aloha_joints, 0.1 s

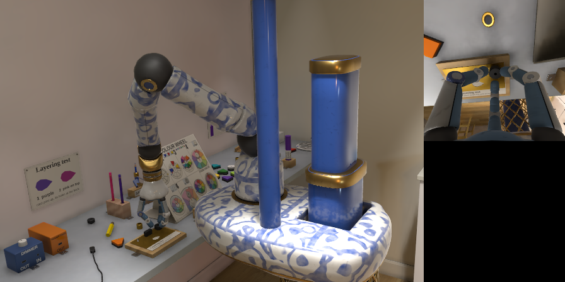R joints -61 49 -52 130 71 39 82, 388 94 44, 0 0 -100, -60 -80 0, 24, tips 0 -21 147, 17 11 146, -16 10 146. Torso joints 468. Base. Camera -543 996 644, 59 -77 -26, -80 -59 -6
[-1.061, 0.857, -0.899, 2.272, 1.245, 0.673, 1.423, 0.17, 0.000, -0.021, 0.147, 0.017, 0.011, 0.146, -0.016, 0.010, 0.146, 0.468, 0.000, 0.000, 0.000]

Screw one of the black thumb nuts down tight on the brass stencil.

[-1.014, 0.813, -0.841, 2.275, 1.195, 0.618, 1.007, 0.20, 0.000, -0.024, 0.147, 0.019, 0.012, 0.146, -0.018, 0.012, 0.146, 0.467, 0.000, 0.000, 0.000]
